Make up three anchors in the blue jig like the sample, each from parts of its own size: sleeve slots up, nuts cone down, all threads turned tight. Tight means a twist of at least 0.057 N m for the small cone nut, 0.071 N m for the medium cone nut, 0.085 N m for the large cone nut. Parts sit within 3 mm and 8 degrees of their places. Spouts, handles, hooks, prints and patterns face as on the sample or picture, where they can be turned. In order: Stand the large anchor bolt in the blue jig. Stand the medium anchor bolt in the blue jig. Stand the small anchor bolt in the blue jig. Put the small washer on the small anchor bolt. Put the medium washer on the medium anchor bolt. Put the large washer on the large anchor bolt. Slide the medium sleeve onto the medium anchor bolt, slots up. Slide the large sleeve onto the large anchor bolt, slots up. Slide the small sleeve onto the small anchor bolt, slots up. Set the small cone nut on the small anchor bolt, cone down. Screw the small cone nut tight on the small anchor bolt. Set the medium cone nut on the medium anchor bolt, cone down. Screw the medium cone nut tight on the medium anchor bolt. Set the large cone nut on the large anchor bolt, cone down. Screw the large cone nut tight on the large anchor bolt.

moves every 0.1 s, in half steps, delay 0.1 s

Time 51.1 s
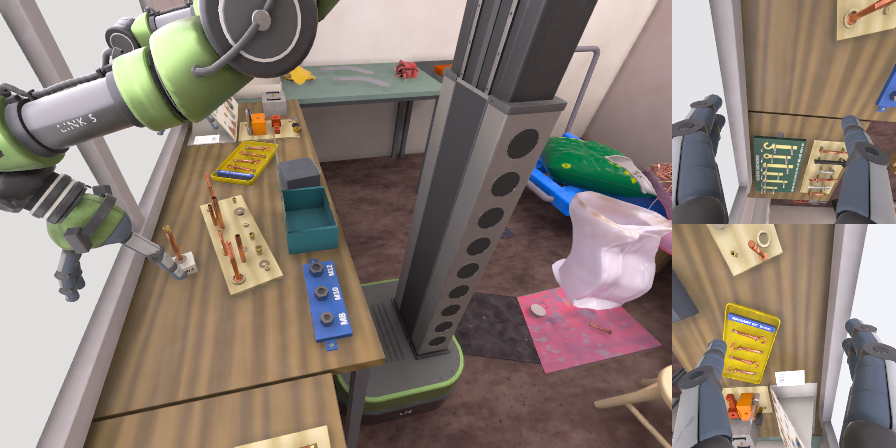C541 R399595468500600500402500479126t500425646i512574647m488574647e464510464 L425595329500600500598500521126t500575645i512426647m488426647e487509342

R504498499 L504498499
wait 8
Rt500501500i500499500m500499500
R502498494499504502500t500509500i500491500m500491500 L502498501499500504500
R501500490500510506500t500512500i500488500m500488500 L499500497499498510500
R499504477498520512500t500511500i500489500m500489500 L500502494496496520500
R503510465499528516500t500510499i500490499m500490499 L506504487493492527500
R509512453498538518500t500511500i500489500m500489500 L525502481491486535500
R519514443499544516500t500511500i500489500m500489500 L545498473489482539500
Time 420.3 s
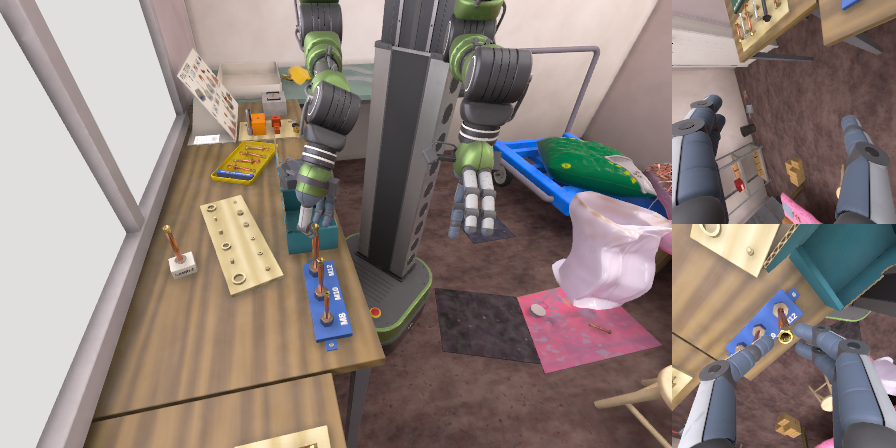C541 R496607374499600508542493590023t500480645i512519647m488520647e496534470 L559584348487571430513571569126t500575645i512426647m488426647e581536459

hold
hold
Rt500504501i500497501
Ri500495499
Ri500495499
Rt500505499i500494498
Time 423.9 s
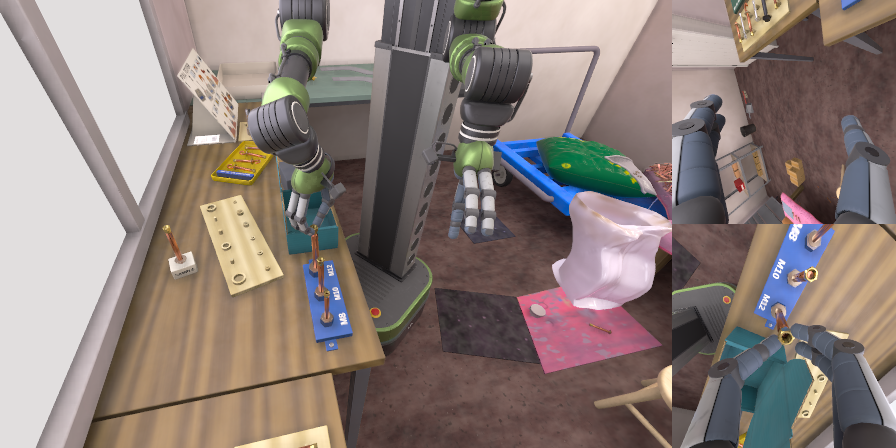C541 R494607376495600492416491447012t500489645i512515647m488520647e488525454 L559584348487571430513571569126t500575645i512426647m488426647e581536460

R511498506501666496500
R511498504499666497500
R511498499499664497500
R509498497499658497500
R508498496497638497500
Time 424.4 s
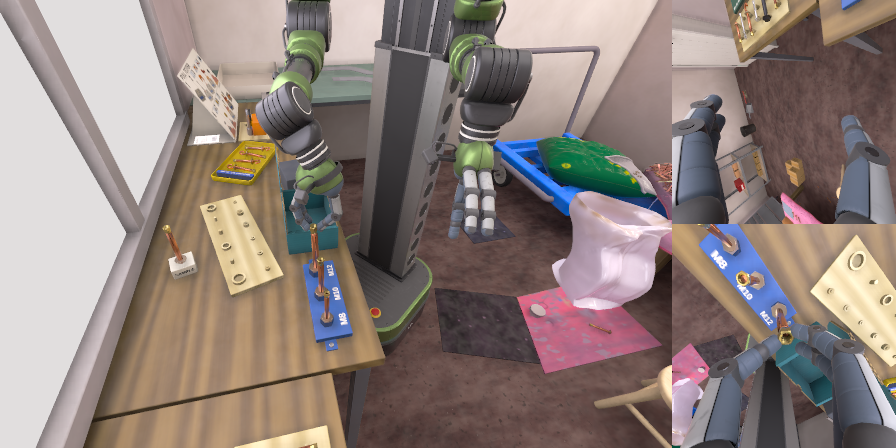C541 R495607377491600501414492550012t500489645i512515647m488520647e490533469 L559584348487570430513571569126t500575645i512426647m488426647e581536459

R506498496496612499500
R506498496496574499500
hold
hold
hold
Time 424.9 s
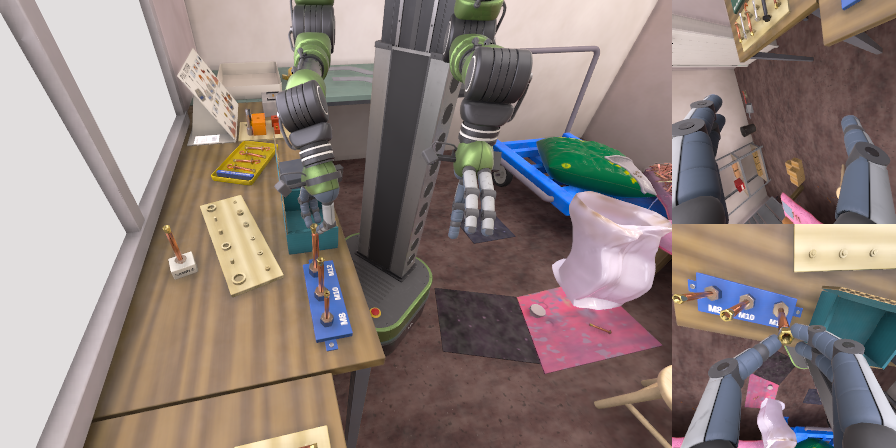C541 R496607376493600504449493586012t500489645i512515647m488520647e492535474 L559584348487571430513571569126t500575645i512426647m488426647e581536459

hold
hold
R499498504500498500500t500499501i500495499
R499498504500492500500t500499500i500498500
R498500506500466500500i500501500m500501500
R497500508499434502500t500499499i500503500m500503500
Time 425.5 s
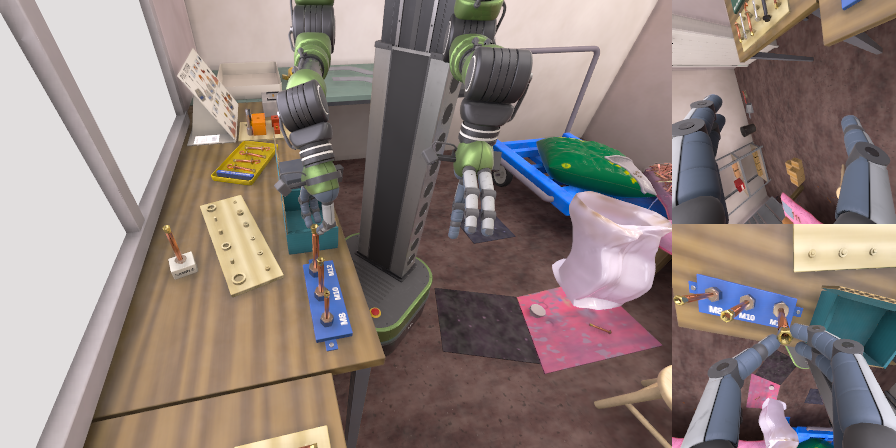C541 R496607376493600504445493583014t500487646i512515647m488520647e492535474 L559584348487570430513571569126t500575645i512426647m488426647e581536459

R497500509499396502500t500498499i500504500m500504500
R495498509500368500500t500497500i500504500m500503500
R494498506501350498500m500499500
R494498506501342498500t500499500i500501500m500497500
R494498504499338497500
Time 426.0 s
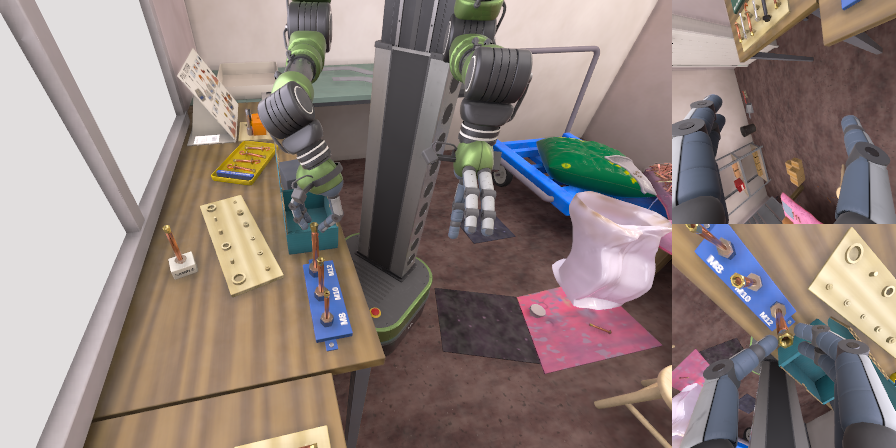C541 R495607377491600498402491517020t500484645i512520647m488522647e489532466 L559584348487571430513571569126t500575645i512426647m488426647e581536459

R492496504501336496500
R493496502501336496500
R494496500503338497500t500497500
R494496498503338499500
R494496498503338499500t500497500
